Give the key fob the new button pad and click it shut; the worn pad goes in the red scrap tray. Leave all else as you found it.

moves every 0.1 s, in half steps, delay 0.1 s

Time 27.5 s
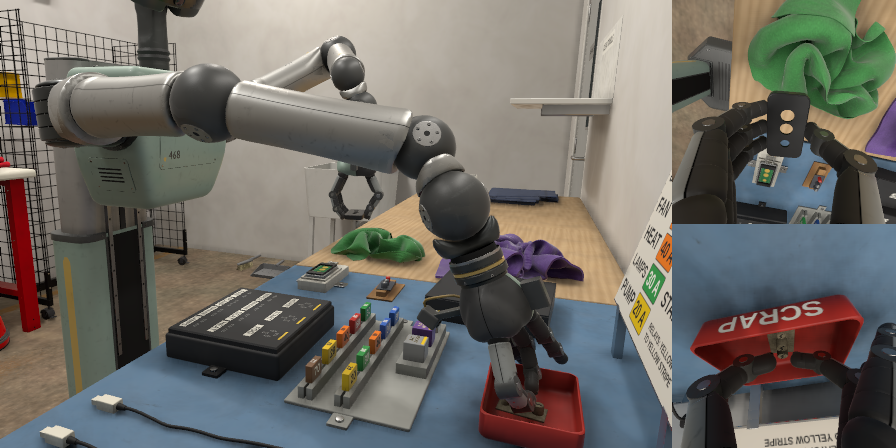C512 R556578373539590483549495587014t500483629i523598634m500515631r477593637e458496414 L512553534496600502598504478035t500529645i523476646m500476646r477476646e501458602

Rr500504497
Ri500504496
R494492502i500505495
R494482502r500504496
R496468502r500504496
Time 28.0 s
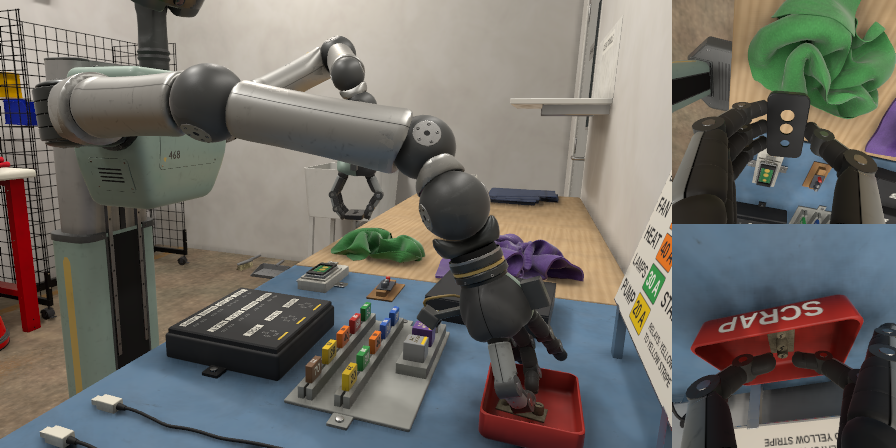C512 R556577373539590483549495587016t500482629i523597634m500516631r477597634e458496414 L512553534496600502598504478035t500529645i523476646m500476646r477476646e501458602

R496458502
R496446502
R494436502
R494446502
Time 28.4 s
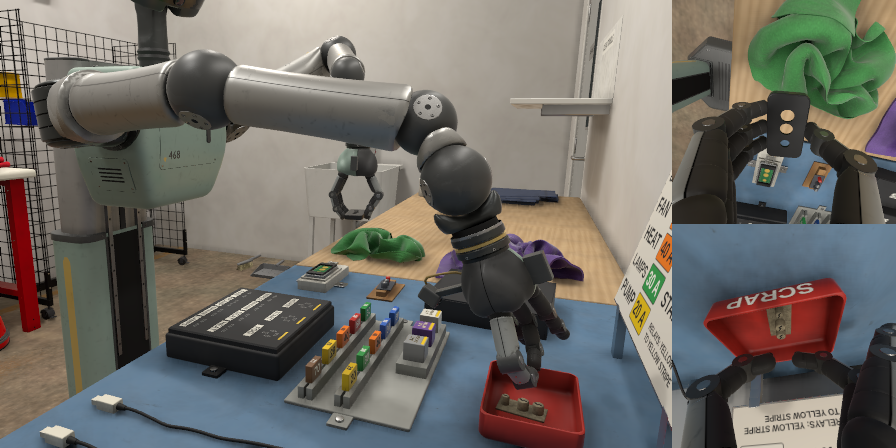C512 R556569373539590483548496587016t500482629i523598633m500516631r477596635e458491413 L512553534496600502598504478035t500529645i523476646m500476646r477476646e501458602

R494474502
hold
R496500500
hold
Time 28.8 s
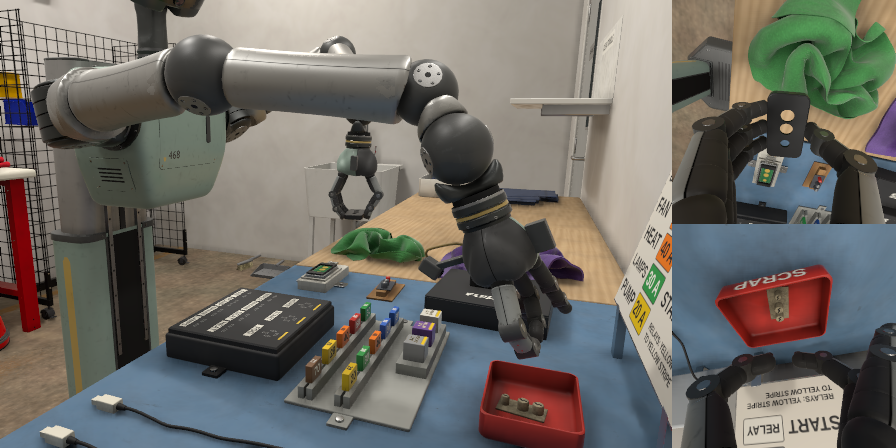C512 R556562373539590483548495587016t500482629i523598633m500516631r477596635e457488414 L512553534496600502598504478035t500529645i523476646m500476646r477476646e501458602

Rt500498502m500503502r500504497
Rt500486512m500514511
Rt500467518m500535517
Rt500452515m500548514r500504496
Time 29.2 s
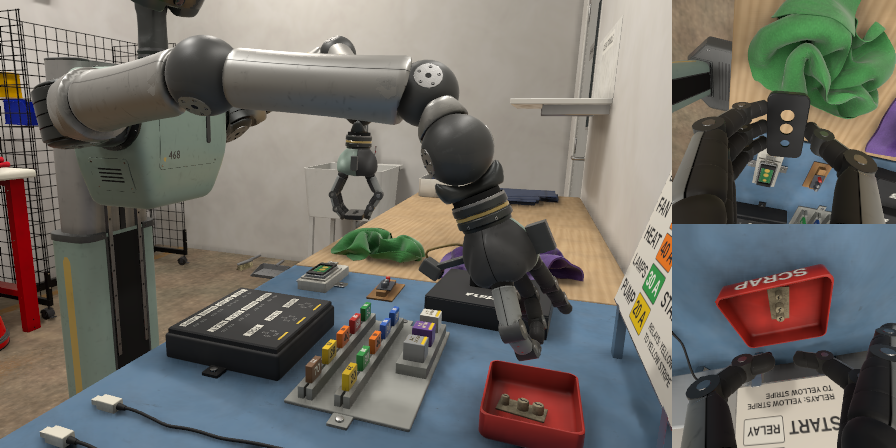C512 R556562373539590483548495587022t500480632i523598633m500519634r477598633e457488414 L512553534496600502598504478035t500529645i523476646m500476646r477476646e501458602

Rt500456506m500544505r500504497
Rt500468499
Rm500513498
Rt500492498
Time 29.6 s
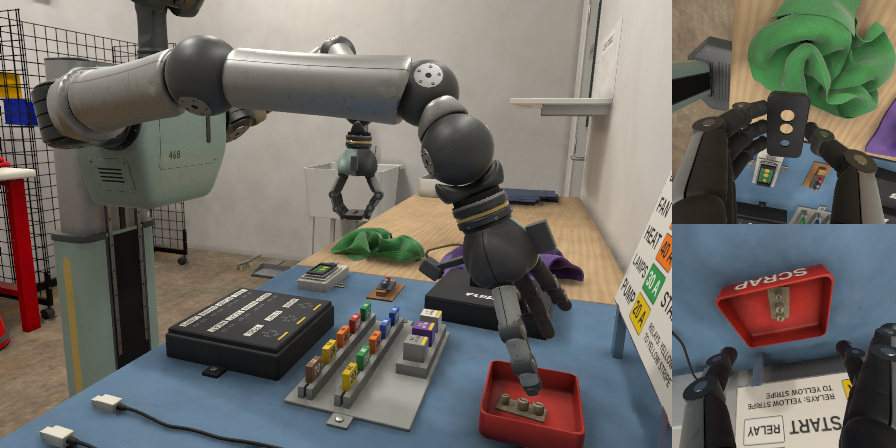C512 R556562373539590483549495587119t500433647i523598633m500569648r477601631e457488414 L512553534496600502598504478035t500529645i523476646m500476646r477476646e501458602

hold
R491490515503504501500t500502500m500496500
R486474538504512500500t500507500m500492500
R478462561507522501500t500510500m500490500
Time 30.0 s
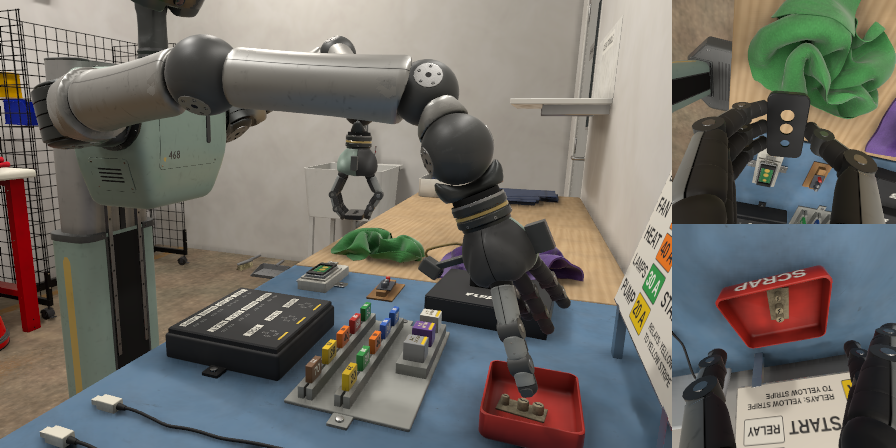C512 R556562374538591483549495587126t500426645i523598633m500574647r477602629e457487414 L512553533496600502598504478035t500529645i523476646m500476646r477476646e501458602

R471462577510528502500t500510499m500490499
R471472586512532502500t500509499m500490499e491470499
R470484588512534504500t500507499m500490499
R469494587512532504500t500506500m500490500
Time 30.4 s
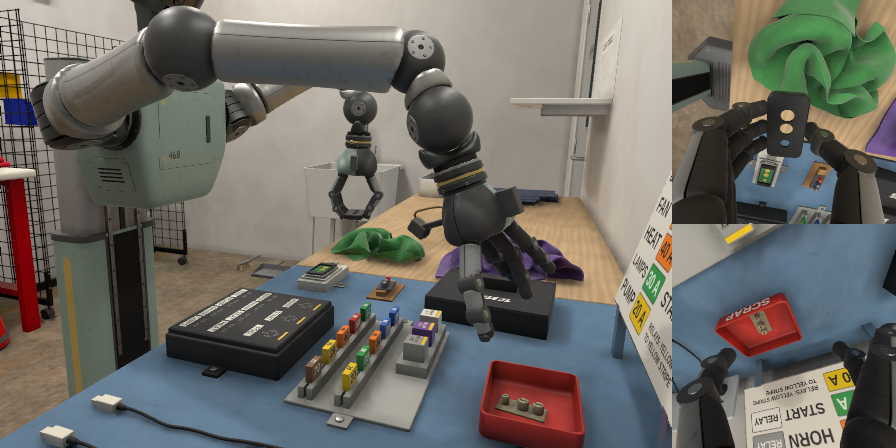C512 R551554390535592482566490575105t500437645i523598633m500560647r477603629e452479410 L512553534496600502598504478035t500529645i523476646m500476646r477476646e501458602

R470498590512532504500t500506500m500489500
R471500588512534504500t500507500m500488500e512490519
R472498590512534504500t500508500m500488500e511476526
R471496586512532502500t500508500m500488500e512470528
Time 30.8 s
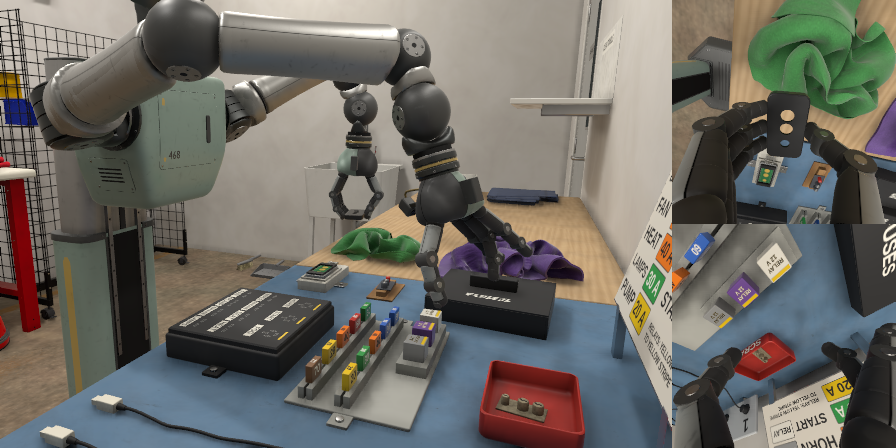C512 R545554409528595483582486555086t500444645i523598633m500548646r477603629e452476411 L512553533496600502598504478035t500529645i523476646m500476646r477476646e501458602

R470498588512532502500t500508499m500488500e513472531
R470500588512534504500t500509499m500488500e513480531
R471500588514534503500t500509500m500488500e516482534
R473498585514534503500t500509500m500488500e515478535
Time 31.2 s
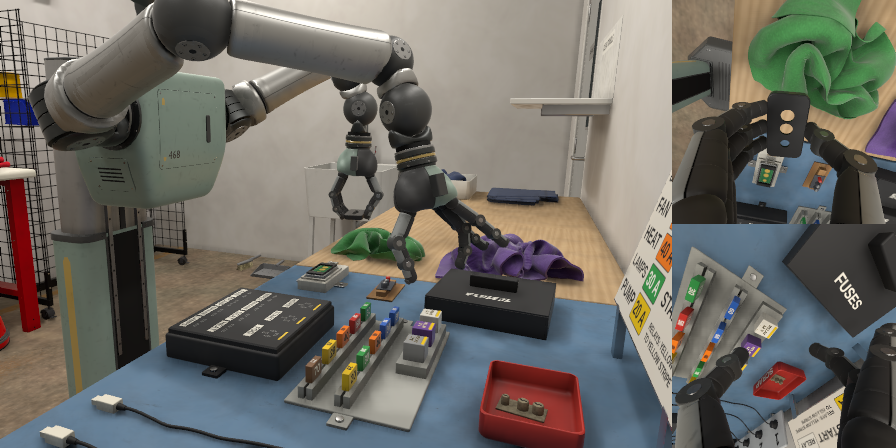C512 R539554428522596485593484531064t500452645i523598633m500534646r477603629e454470417 L512553534496600502598504478035t500529645i523476646m500476646r477476646e501458602

R470498584512534504500t500509500m500488500e515482535
R471496586512534502500t500511500m500488500e515490531
R471498588512532502500t500512500m500495500e514488533
R471498586512532504500t500512500m500495500e514490533
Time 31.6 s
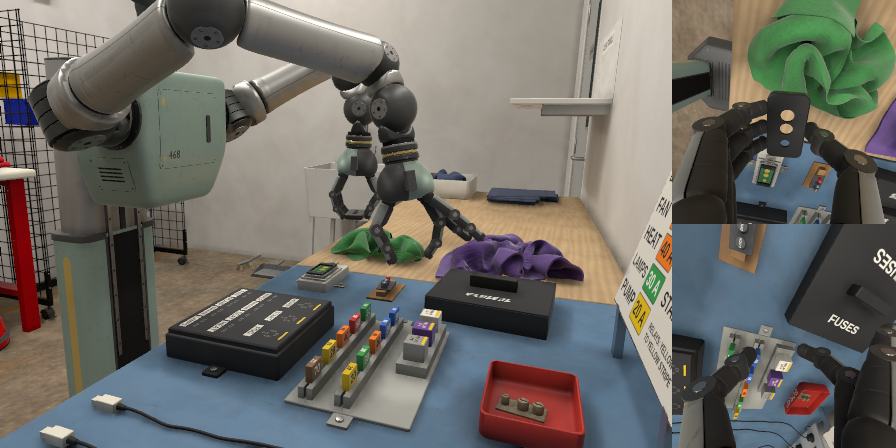C512 R533554448517598489599484505041t500462645i523598633m500520647r477603629e456466423 L512553534496600502598504478035t500529645i523476646m500476646r477476646e501458602

R470500584512534504500t500512500e516502528
R473506581512532502500t500512500e515512520
R475514571512528502500t500512500
R481526549509518501500t500505499i500504496m500490497r500499501
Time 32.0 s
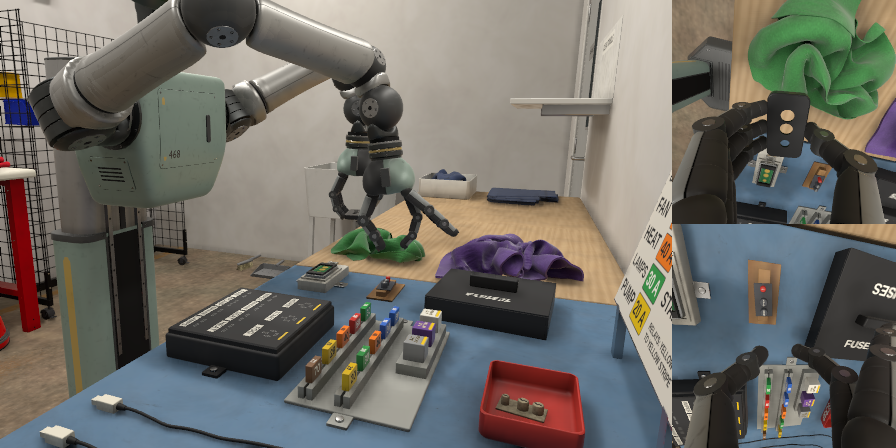C512 R527554466513599494597486479023t500475645i523598633m500516647r477603629e459465429 L512553534496600502598504478035t500529645i523476646m500476646r477476646e501458602

R491540521504508500500t500501500i500505496m500499500r500500499
R497536503t500502500r500500499
Rt500505499i500504496m500497499r500500501
Rt500511496i500499500m500486494r500498502
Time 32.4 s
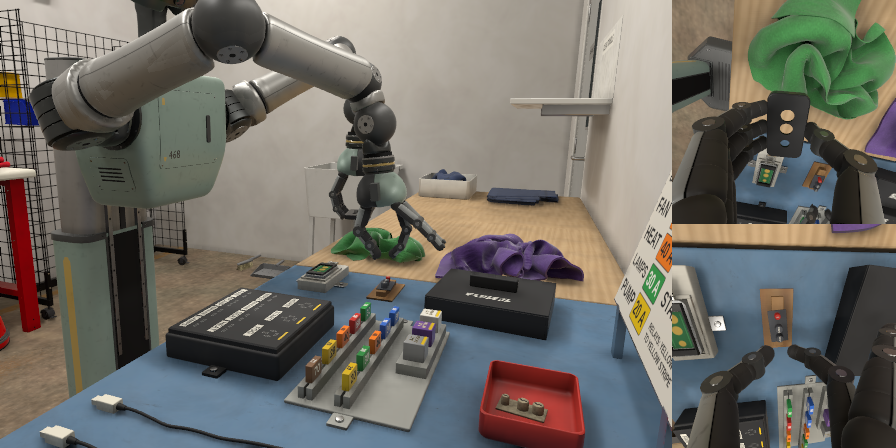C512 R525562473511599497595488470015t500480645i523600632m500512646r477602629e462470430 L512553534496600502598504478035t500529645i523476646m500476646r477476646e501458602

Rt500502500i500502498m500502500r500501500 L496498500
Ri500502498
Ri500502498m500510504
Ri500503498m500505502
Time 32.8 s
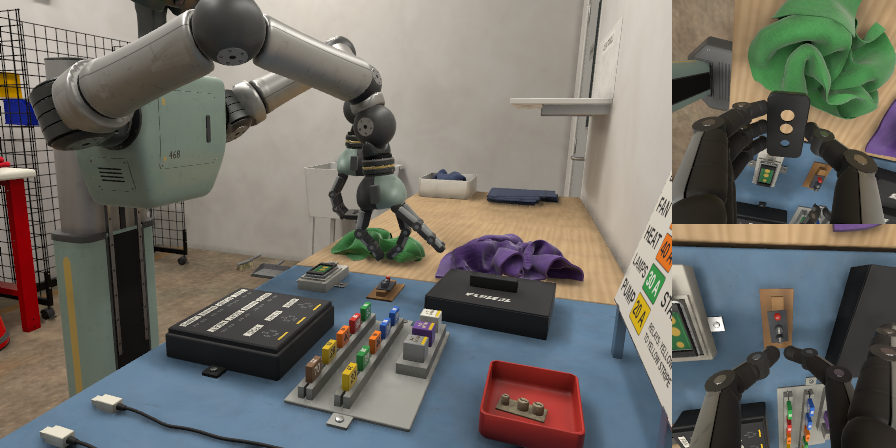C512 R525562473512599497595488470007t500485644i523598633m500510645r477603629e462470430 L512553534496600502598504478035t500529645i523476646m500476646r477476646e501458602

R500500496i500505495
hold
Ri500506494
Ri500502498
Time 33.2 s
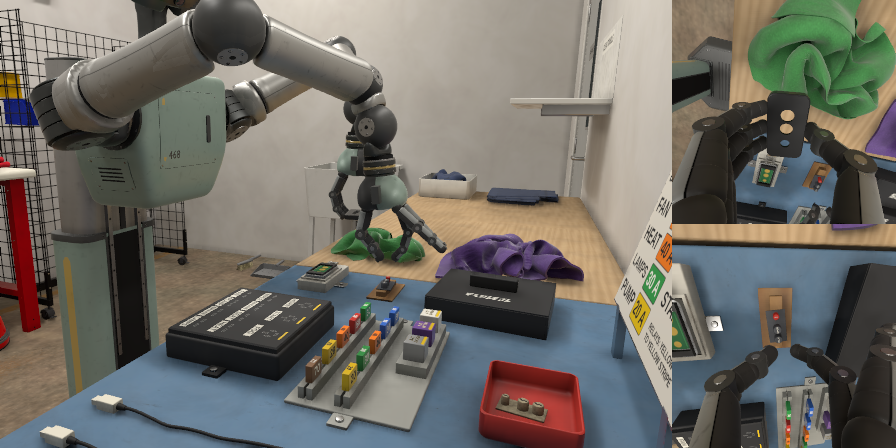C512 R525562473512599497595488470013t500484645i523598634m500515647r477603629e462470430 L512553534496600502598504478035t500529645i523476646m500476646r477476646e501458602

hold
R497500499i500502498
R495518498i500502498
R493540499i500503497
R494546500
R496538500e509518505
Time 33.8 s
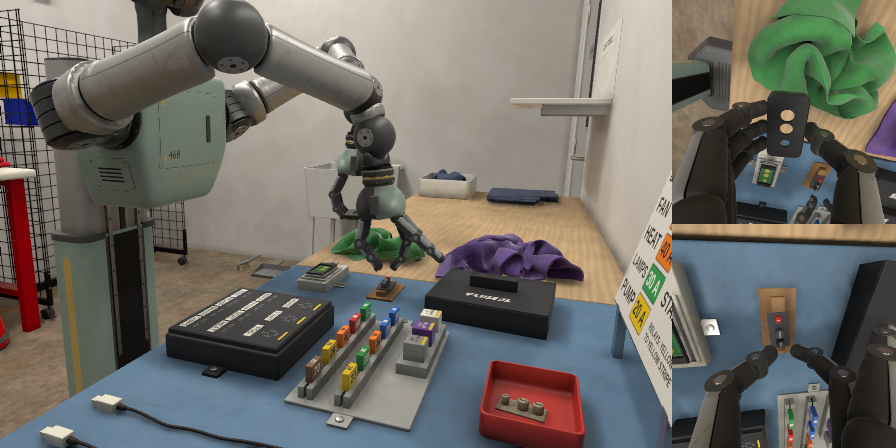C512 R525568473511599497595488470013t500484645i523595635m500515647r477603629e463473429 L512553534496600502598504478035t500529645i523476646m500476646r477476646e501458602

R496528500i500505496
R496520500
R497510499
Ri500504496
